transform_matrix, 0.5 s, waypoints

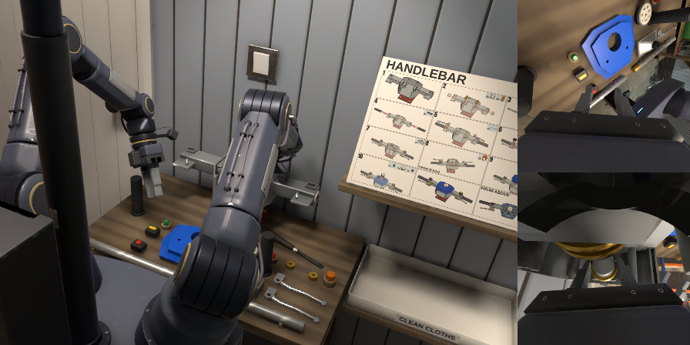R 638 48 142, 10 72 -69, -99 1 -14, 47. L 439 172 136, -33 -44 -83, -41 -73 55, 40. Base. Camera -473 -458 850, 81 31 -50, 40 -91 9
right matrix: 0.092 -0.991 0.100 0.638 -0.695 0.008 0.719 0.048 -0.713 -0.136 -0.688 0.142; gripper: 0.047
left matrix: 0.849 -0.410 -0.332 0.439 -0.524 -0.728 -0.442 0.172 -0.061 0.550 -0.833 0.136; gripper: 0.040
base: 0.000 0.000 0.000

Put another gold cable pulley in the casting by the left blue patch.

right matrix: 0.093 -0.991 0.101 0.638 -0.696 0.008 0.718 0.047 -0.712 -0.137 -0.689 0.140; gripper: 0.037
left matrix: 0.439 -0.853 -0.281 0.355 -0.886 -0.463 0.021 0.130 -0.148 0.240 -0.959 0.110
